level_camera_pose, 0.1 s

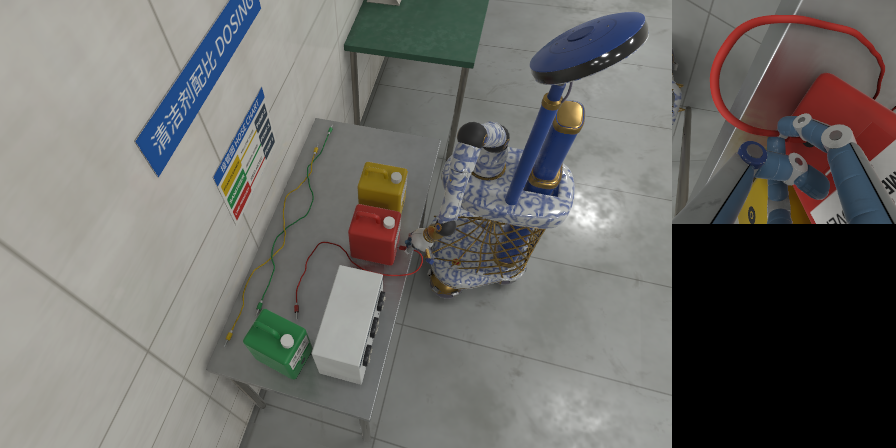R 158 1703 929, -48 87 14, -83 -50 24, 17, tips 0 28 102, 10 -3 144, -10 -3 144. Base. Camera 2559, -6 85 53, 100 8 0
R539926482452587514417450524017t500500500i500500500m500500500 B500500500

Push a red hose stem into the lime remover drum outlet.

R533926484452586514417450524004i487505495m513505496 B500500501
